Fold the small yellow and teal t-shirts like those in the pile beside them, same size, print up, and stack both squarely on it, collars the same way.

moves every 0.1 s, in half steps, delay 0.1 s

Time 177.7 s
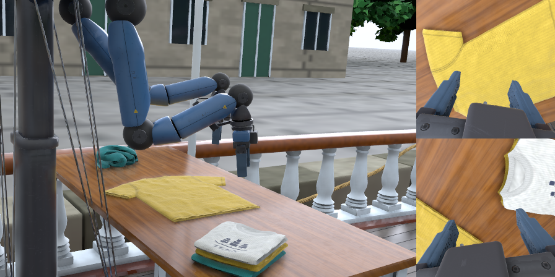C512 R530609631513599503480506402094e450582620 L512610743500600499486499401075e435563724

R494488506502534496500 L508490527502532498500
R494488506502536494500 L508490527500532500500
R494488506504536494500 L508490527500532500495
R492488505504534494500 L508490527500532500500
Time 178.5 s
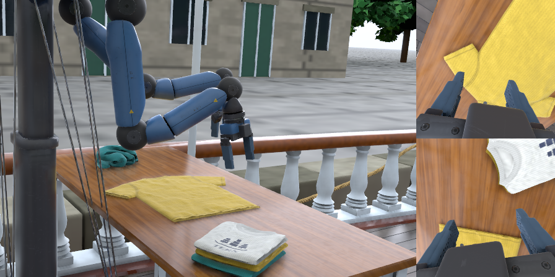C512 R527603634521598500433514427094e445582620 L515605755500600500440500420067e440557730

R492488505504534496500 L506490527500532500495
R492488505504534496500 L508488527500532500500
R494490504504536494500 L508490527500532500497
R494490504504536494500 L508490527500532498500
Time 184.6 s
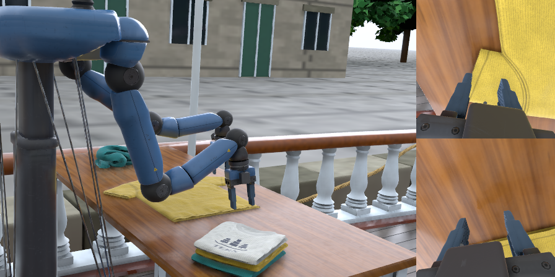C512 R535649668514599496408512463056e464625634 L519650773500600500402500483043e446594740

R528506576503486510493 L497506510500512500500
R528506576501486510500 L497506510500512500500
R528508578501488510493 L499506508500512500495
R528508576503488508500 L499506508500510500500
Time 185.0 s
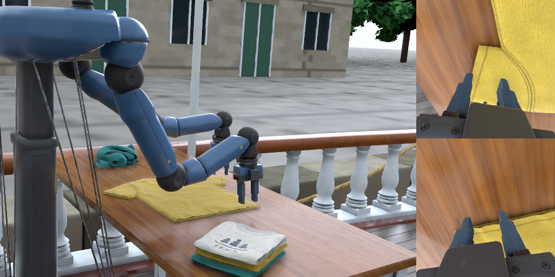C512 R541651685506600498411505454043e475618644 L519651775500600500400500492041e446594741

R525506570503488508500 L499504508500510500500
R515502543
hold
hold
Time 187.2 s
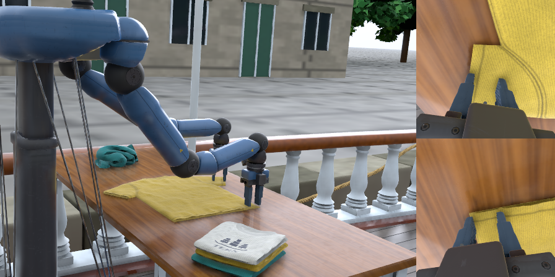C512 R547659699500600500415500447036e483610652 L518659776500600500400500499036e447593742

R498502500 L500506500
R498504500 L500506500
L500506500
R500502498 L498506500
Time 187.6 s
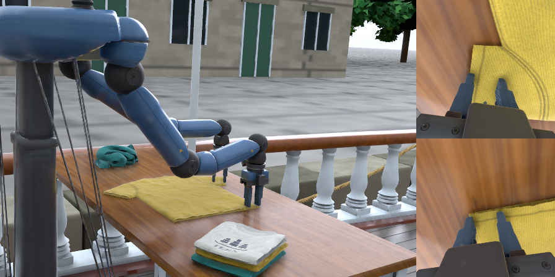C512 R547659699500600500415500447036e483610652 L518660777500600500400500499036e447592742

L498506500
R500502500
hold
hold
hold
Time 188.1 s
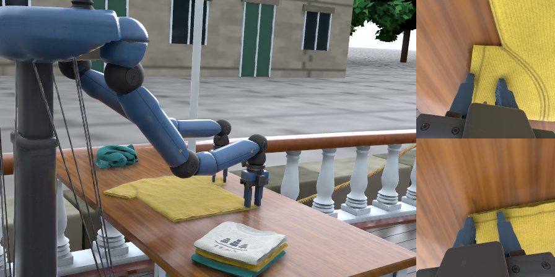C512 R547660699500600500415500447036e483610652 L518660777500600500400500499036e447592742

hold
R502504500
hold
R500502502
R500502502
R500504500 L498508500
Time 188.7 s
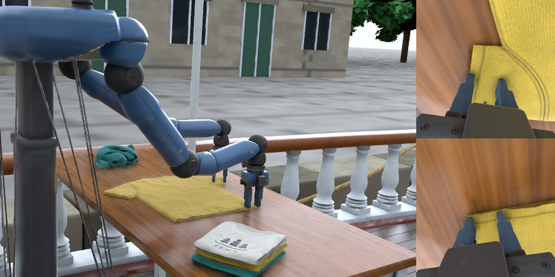C512 R547660699499600500415499447036e483610652 L518660777500600500400500499036e447592742

hold
R500504500 L498506500
R500506500500500500495 L498506500500500500495
R498506500 L496506500
R496506498500500500490 L494508500500500500490
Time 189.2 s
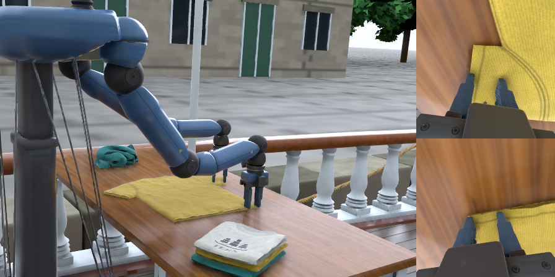C512 R547660699500600500415500447036e483610652 L518660777501600500400501499036e447593742

R496506498 L494508500
R496506498500500500495 L494506500500500502494
R496506498 L492508499
R496506498500500500495 L494508500498500502495
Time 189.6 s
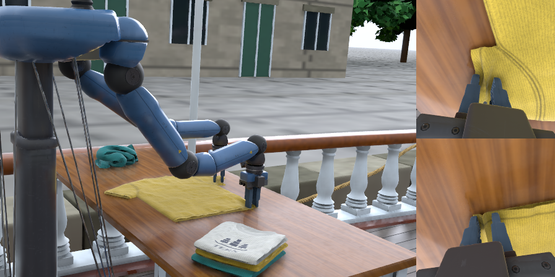C512 R546660699500600500415500447020e482611652 L517660776501600500400501499020e446594742

R494506496 L492508499
R494506498500500500495 L492508499500500500495
R494506498 L492508499
R496506498500500502497 L492508499500500502497
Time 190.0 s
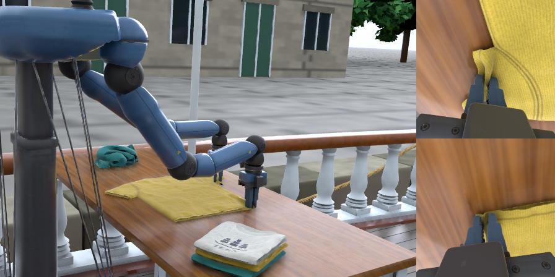C512 R545660698500600500415500447011e481612651 L517660776501600500400501499011e445595741

R496506496 L492508499
R496506496 L492508499
R494506496 L492508499
R494508498 L492508499
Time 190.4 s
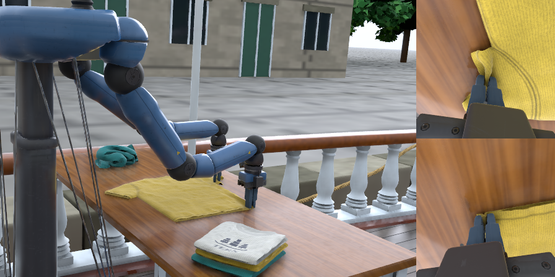C512 R544660698500600500415500447007e481612651 L516660776501600500400501499007e444596741

R496506500500500500495
R498506500
hold
hold
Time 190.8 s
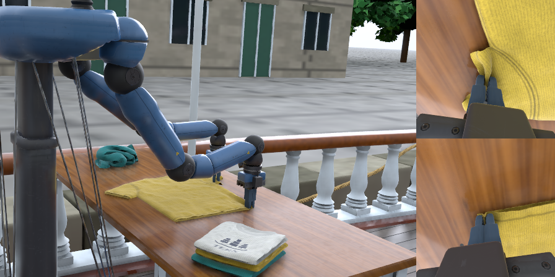C512 R544660697500600500415500447004e480613650 L515660776501600500400501499007e443597741

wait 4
L496504500500498500500
R498500498502500496500 L492488497502492498500
R494494498505500492500 L487470493504484494495
R492488495507500491500 L481460488507480491500
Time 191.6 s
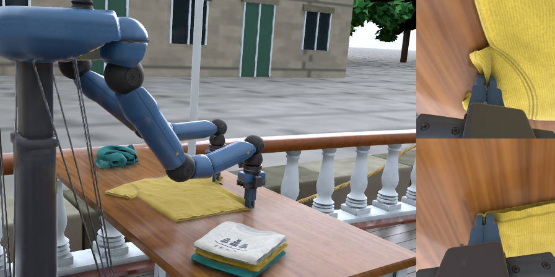C512 R544660697501600501415502447004e479614650 L514659776502600501400502496006e442599740

R493484493507500491500 L477458486507480491500
R491484493505500490500 L475458486505480490500
R490484495505500490500 L475462484505480490500
R489488493507500491500 L471466482507482491500
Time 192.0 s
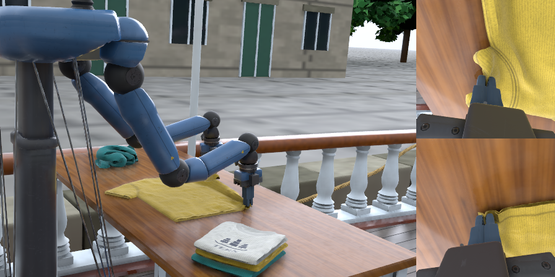C512 R542657696508599505415510447004e475617647 L510650773509599506402510481004e434608736

R489488493507500491500 L468468479507482491500
R487488491505500490500 L466472479505480490500
R487490491505500490500 L464476479505480490500
R487492491507500491500 L462478477507480491500
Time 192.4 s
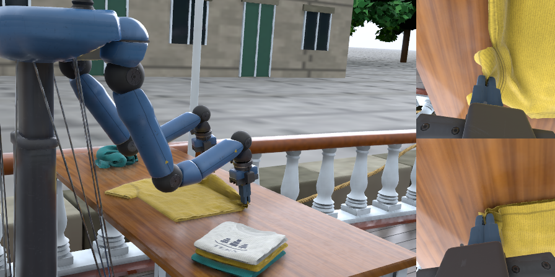C512 R539655695516598510417518448004e469621643 L503643769515598513407519468004e426615731

R485492491507500491500 L462482475507480493500
R485494491505500490500 L462488475507480493500
R485496491505500490500 L460492477507480491500
R485498491507500491500 L460496475505482490500
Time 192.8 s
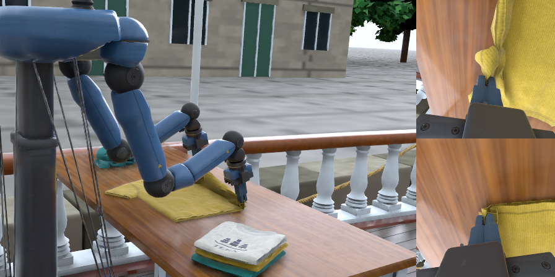C512 R536653692523596514418527449004e463624639 L495639764519596521415527456004e418620725

R485500491507500491500 L460500475505482490500
R485500491507500491500 L460506475507480491500
R485500491507500489500 L462510475507480491500
R485502491507500489500 L462514477507480491500
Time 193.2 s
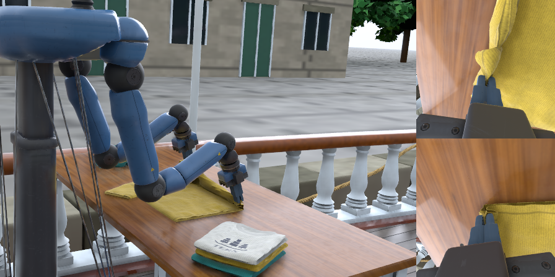C512 R533653690530594519420535451004e457627634 L486639758523593528424536445004e407625719

R487506491505500490500 L464516477505480490500
R487506491505500490500 L466520479505480490500
R489506493507500491500 L467524481507482491500
R489508493507500491500 L471528482507482491500
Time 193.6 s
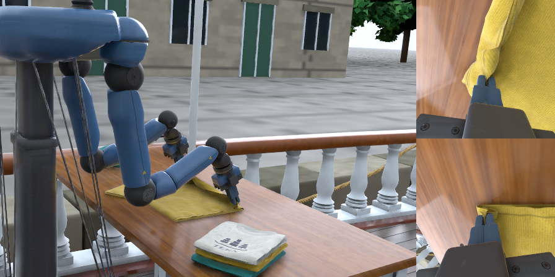C512 R530654688537590523424543452004e450629628 L478643753525590536436543436004e395629714

R491508493507500491500 L473530482507480491500
R490510495505500490500 L475532484507480491500
R492510495505500490500 L479534486505480488500
R494510496507500491500 L483536491505482488500
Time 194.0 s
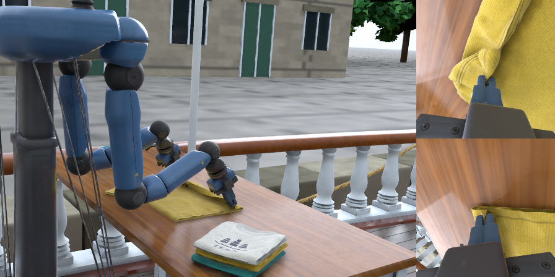C512 R527656687543586527427551454004e443630623 L471649749526586545450551430004e384630711

R494510496507500491500 L485534493507482491500
R496506498 L490522495
hold
hold
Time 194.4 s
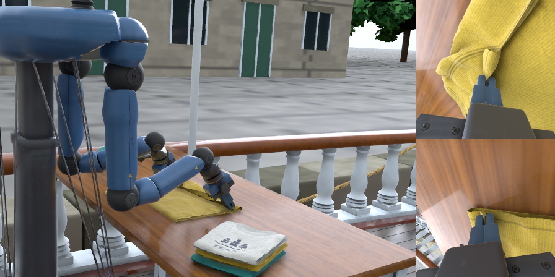C512 R526657686548582530430557457004e439630619 L468656748526582551462557427004e377630710

hold
hold
R500500500500500498516 L500498498500498500516
R500496500 L500494498
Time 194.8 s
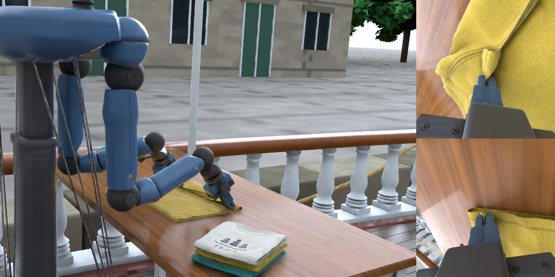C512 R526658686548582530430557456004e439630620 L468656748526582551462557427004e377630710

R498492500500500500524 L500490500500500500525
R496488498 L498490498
R494490496 L496492494
R494494498 L496494494
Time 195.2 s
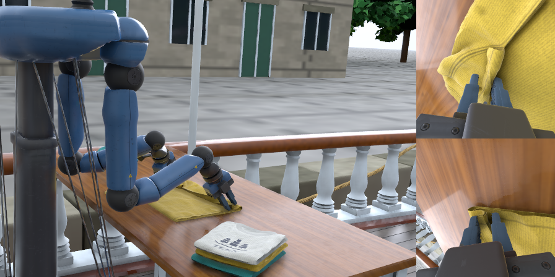C512 R526656686549582530430557457028e438630619 L468654747525582551462557427029e377630710

R496498498
R491496493 L495496490
R483494489 L489494481
R477492486 L488492477
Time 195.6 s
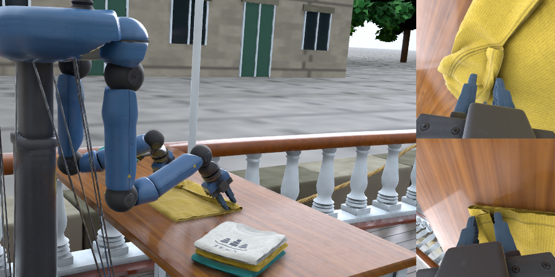C512 R525655685549582530430557457028e437630618 L467653746525582551462557427029e377630710

R475492484 L486494475
R477494486 L486494475
R477490486500500500504 L488490477500500500503
R477476486 L490476477
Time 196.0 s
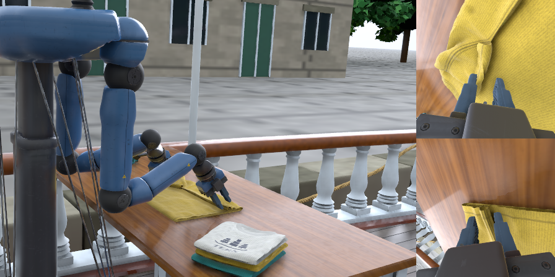C512 R519654682549582530431557457028e433630615 L464652740525582551462557427029e374630710

R477460486500500500508 L488460475500500500508
R475454486 L488454475
R477456486 L488456477
R487474491 L493472485
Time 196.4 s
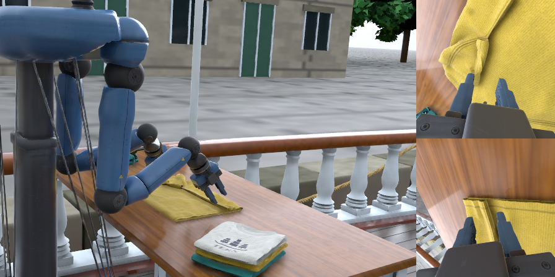C512 R514646679549582530431557457036e430629612 L462644735526582551462557427037e374630711

R496492498
hold
hold
L498500500
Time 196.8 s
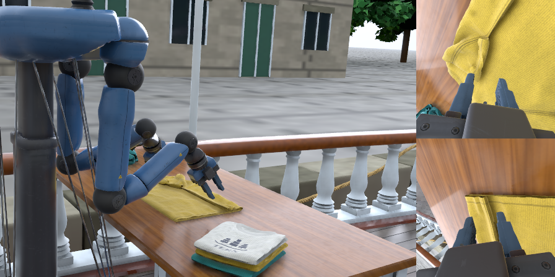C512 R512643678549582530431557457036e430629612 L461641733526582551462557427037e376630711

R500492500e502494502 L498492500e500494500
R500480500e502482500 L500480500e500482500
R500468500e500468500 L500468500e500466500
R500458500e502460500 L500458500e500460500
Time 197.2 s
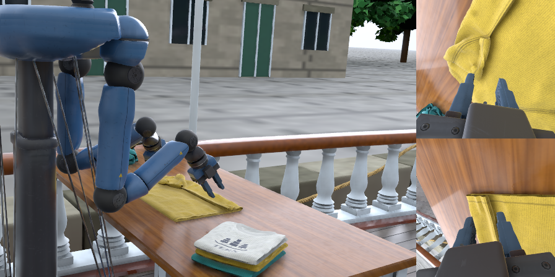C512 R512641678549582530430557456036e430628612 L461639733526582551462557427037e376628711

R500448500e504460504 L500450500e504458500
R500450500e504460504 L500450500e504460498
R500456500e502460502 L500456500e502460500
R500460500e500460500 L500460500e500460500
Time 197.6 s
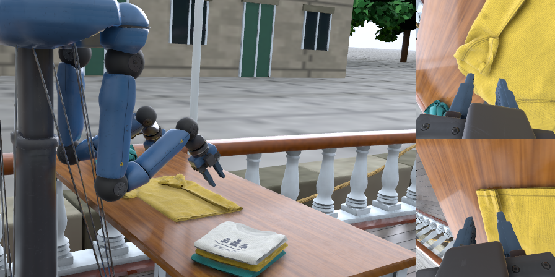C512 R512630678549582530431557457036e431619613 L461629733526582551462557427037e376619711

R500460500e500460500 L500460500e500460500
R500460500e500460500 L500460500e500460500
R500460500e500460500 L500460500e500460500
R500462500e500460500 L500462500e498460500
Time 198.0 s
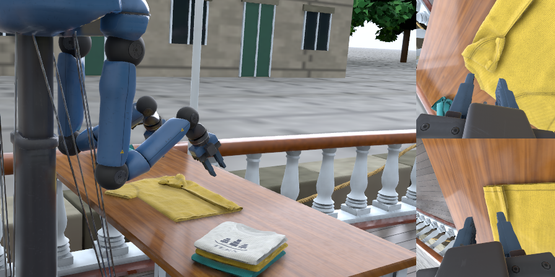C512 R512621678549582530431557457036e431610613 L461619733526582551462557427037e377610711

R500462500e500460500 L500462500e498460500
R498462498e498460500 L500462500e498460500
R498460498e500460500 L500460500e500460500
R500462500e500460500 L500462500e498460500
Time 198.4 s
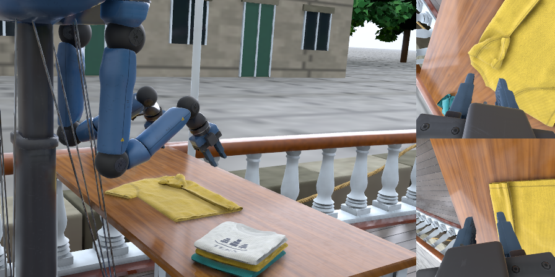C512 R512613678549582530430557456036e431601613 L461611733526582551462557427037e376601711

R500470500e496460498 L500470500e494460502
R500484500e496470496 L498484500e492470501
hold
hold
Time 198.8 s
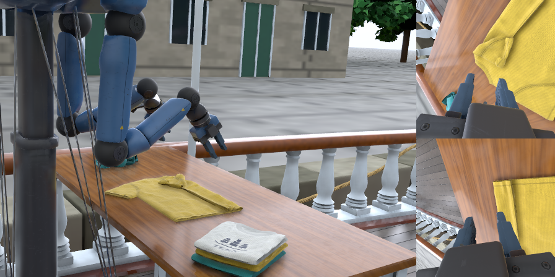C512 R512606678549582530430557456036e430593612 L461605733526582551462557427037e375593711

hold
hold
R483524489495500510500 L481524490490500503500
R464550479491500517500 L459552481481500509500
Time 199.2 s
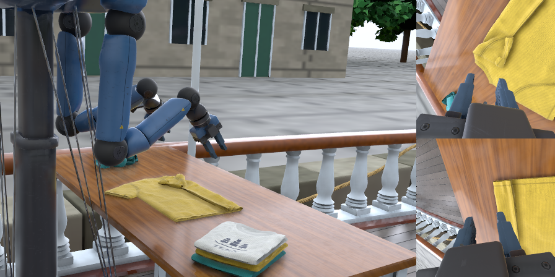C512 R512606678549582530430557456036e430593612 L461605733526582551462557427037e375593711

R456560474488500519500 L450562478481500511500
R456560474488500519500 L450562478481500511500
R458560475488500519500 L450562478479500510500
R460558475486500519500 L452562478479500510500
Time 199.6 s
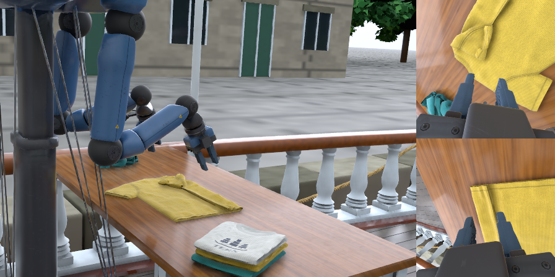C512 R504619673537590523423543453036e426592609 L451618729519590539459544420037e365592711

R458560473486500519500 L454560478479500510500
R458560475488500519500 L452560478479500510500
R458558475488500519500 L450560478479500508500
R456558474488500519500 L452560476479500508500
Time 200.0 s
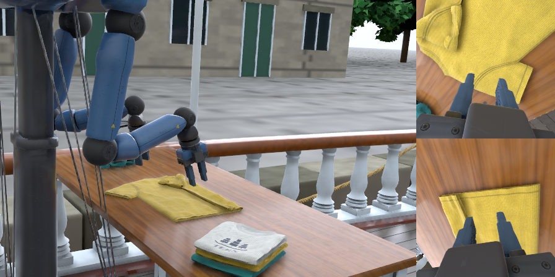C512 R495632667523596514418527449036e423591606 L440631724512596524456527414037e355590710

R456558474488500519500 L452562476479500510500
R458556475488500521500 L452560478479500510500
R460556473488500521500 L452558478479500510500
R462554475489500517500 L456554478481500509500
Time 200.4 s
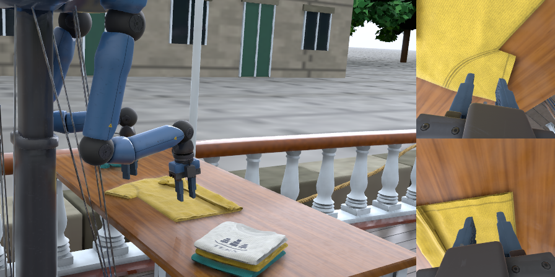C512 R485645661508600505415510448036e422591604 L429645719505600509455510411037e347587708

R475532484493500511500 L473534488490500505500
R492508495
R500500500
L500498500
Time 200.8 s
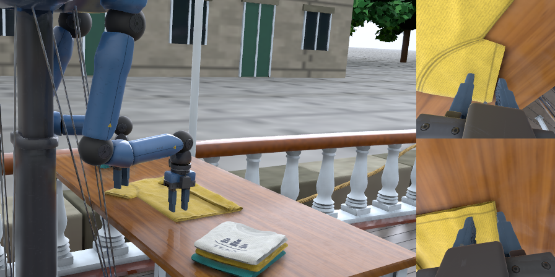C512 R480653658499600500415500447036e421591604 L423653716500600500454500411037e344586705

L500500498
R502508500 L500508498
R502516500 L498516498
R504518500500500498500 L498518498
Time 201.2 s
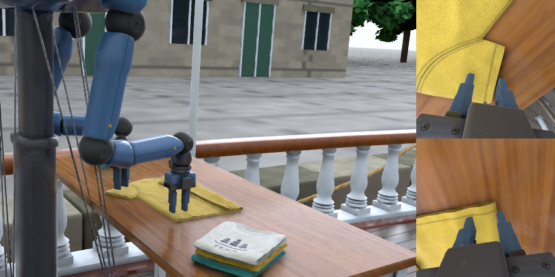C512 R480654658499600500415499447036e421591604 L423654715500600500454500411037e344586705

R504518498 L498518496
R502518498 L498518496
R502518498 L498516496
R502512500 L498510498
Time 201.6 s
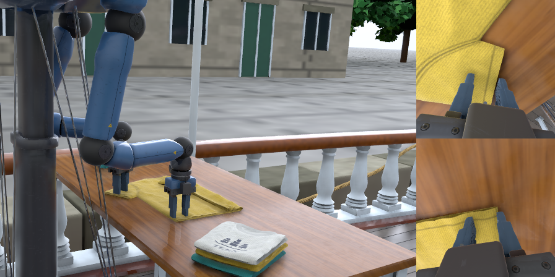C512 R481658657500600500415500447036e422591604 L423658715500600500454500411037e344586706

hold
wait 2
L500500500
R500502498 L500502500
L500504500
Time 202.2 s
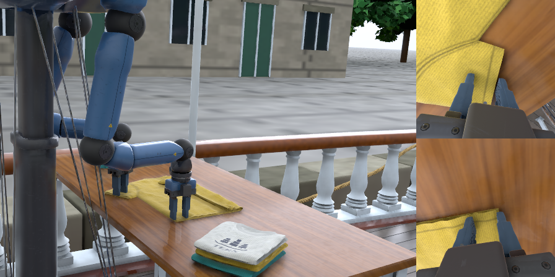C512 R481659658500600500415500447036e422591604 L422659715500600500454500411037e344586706

R500502500
R500502500 L500502500500500502500
R500502500 L500502500
L500502500
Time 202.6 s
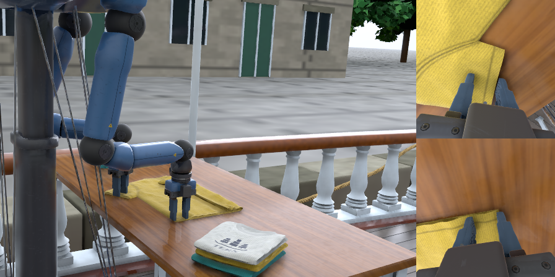C512 R481660657500600500415500447036e422591605 L423660715500600500454500411037e345586706

R500502500 L500502500
L500502500
R500502500 L498504500
hold
R500502500498500500495 L500502500500500500494
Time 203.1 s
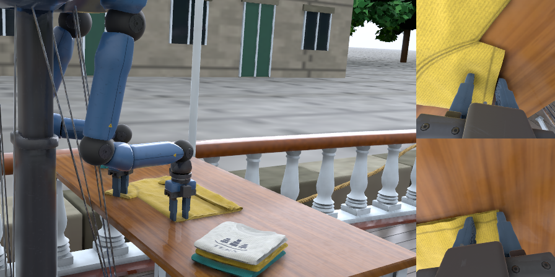C512 R481660657500600500415500447036e422591605 L423660715500600500454500411037e345586706

R502504502 L500502502
R504504502500500500490 L502504504500500500490
R504502502 L502504504
R504502502500500502493 L502502504500500500494
